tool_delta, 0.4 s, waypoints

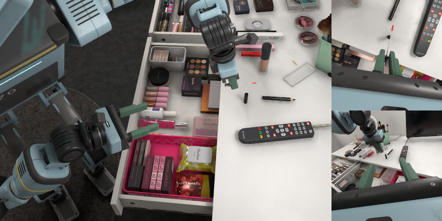R -116 798 553, 89 16 42, 43 0 -90, 60. L 120 888 723, 25 97 -1, 6 -3 -100, 11. Camera 1748, -7 81 58, 100 9 0

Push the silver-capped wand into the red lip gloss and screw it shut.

R500498556500500500500 L425573429507491471489
